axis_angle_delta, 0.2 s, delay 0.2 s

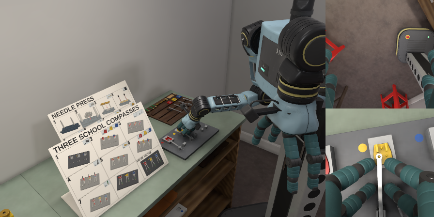R 369 -263 45, 24 -44 -86, -88 -48 0, 10, tips 19 -13 131, 19 13 131, -19 14 131, -19 -13 131. L 352 448 468, 0 0 -100, 0 -100 0, 112, tips 19 66 131, 19 -66 131, -19 -66 131, -19 66 131. Base. Camera 622 794 814, -12 -85 -51, -98 17 -5

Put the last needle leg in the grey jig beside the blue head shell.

right position: 0.0 -1.2 2.1; rotation: -0.15 0.15 0.98 0.5; gripper: 1.1; thumb: 0.0 0.0 0.0; index: 0.0 0.0 0.0; middle: 0.0 0.0 0.0; ring: 0.0 0.0 0.0
left position: 0.0 0.0 0.0; rotation: 0.48 -0.82 0.30 0.1
base: 0.0 0.0 0.0
